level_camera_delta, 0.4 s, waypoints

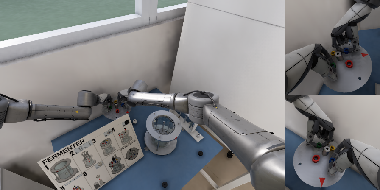R -130 699 573, -15 98 -13, -65 0 76, 7, tips 17 35 122, 19 66 124, 7 48 68, -11 46 60. L -208 698 551, 19 98 -3, -15 0 -99, 7, tips 17 -35 122, 19 -67 123, 7 -48 68, -11 -47 60. Base. Head -4 46. Camera 1604, 0 72 69, 100 0 0

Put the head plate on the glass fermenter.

R500486499500500500493t504527488i504475486m500500500r500499500 L500487499500500500493t504473488i504524486m500500500r500501500 B500500500 E500500
